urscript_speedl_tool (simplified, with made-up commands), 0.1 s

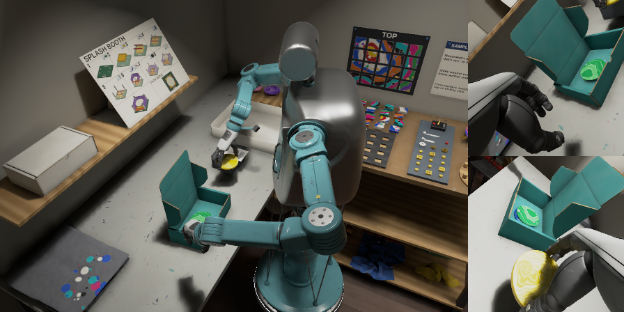R -74 1004 1180, 0 100 0, -73 0 -69, 88, tips 14 -5 124, 21 98 126, 4 98 125. L -156 946 711, -6 100 7, 68 9 -73, 36, tips 15 -21 124, 21 -72 125, 4 -72 125. Base. Camera 1129, -3 64 77, 100 5 0

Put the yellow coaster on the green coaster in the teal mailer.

right: speedl(in_tool([0.219, 0.163, 0.005, 0.05, -0.05, -0.31]), a=5)
right: rq_move(61)
right: set_thumb([0.000, 0.000, 0.000])
right: set_index([0.000, 0.000, 0.000])
right: set_middle([0.000, 0.000, 0.000])
left: speedl(in_tool([0.000, 0.000, 0.000, 0.00, 0.00, 0.00]), a=5)
left: rq_move(159)
left: set_thumb([0.000, 0.000, 0.000])
left: set_index([0.000, 0.000, 0.000])
left: set_middle([0.000, 0.000, 0.000])
set_base([0.000, 0.000, 0.00])
